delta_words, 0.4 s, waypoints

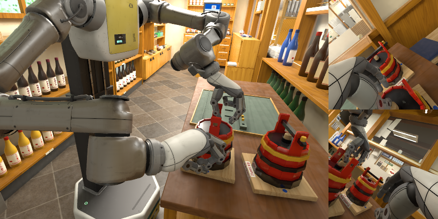R 115 297 347, 62 75 23, 70 -66 27, 21, tips 16 32 134, 26 69 136, 7 69 136, -11 43 71. L 206 281 548, 3 100 -2, -95 4 30, 22, tips 16 -33 133, 26 -71 135, 7 -71 135, -11 -44 71. Base. Camera 1267, 2 43 90, 100 -4 0

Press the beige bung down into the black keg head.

R right 1 down 1 near 1 tipaway 0 open 1t500500500i500500500r500500500 L left 3 down 18 away 4 tipright 1 open 14t497515503i500500500m500500500r500500499 B500500500
